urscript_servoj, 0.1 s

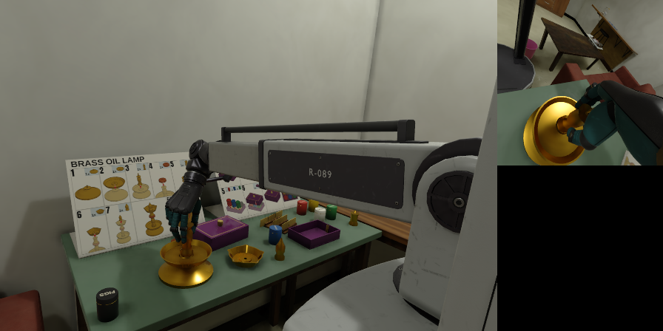R joints -5 82 212 30 -103 -124, 653 132 118, 1 0 -100, -64 77 -1, 40, tips 15 20 122, 23 75 123, 6 75 123, -8 31 78, -18 32 70. Torso joints 694. Base. Camera -84 381 493, 84 -49 -22, -49 -87 6
servoj([-0.0814, 1.4343, 0.212, 0.5267, -1.7974, -2.1592])
rq_move(147)
set_thumb([0.015, 0.020, 0.122])
set_index([0.023, 0.075, 0.123])
set_middle([0.006, 0.075, 0.123])
set_ring([-0.008, 0.031, 0.078])
set_little([-0.018, 0.032, 0.070])
set_torso([0.694])
set_base([0.000, 0.000, 0.0000])

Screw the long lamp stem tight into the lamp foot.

servoj([-0.1328, 1.4414, 0.236, 0.3690, -1.9451, -2.5075])
rq_move(161)
set_thumb([0.015, 0.024, 0.122])
set_index([0.023, 0.070, 0.123])
set_middle([0.006, 0.071, 0.123])
set_little([-0.018, 0.032, 0.071])
set_base([0.000, 0.000, -0.0001])
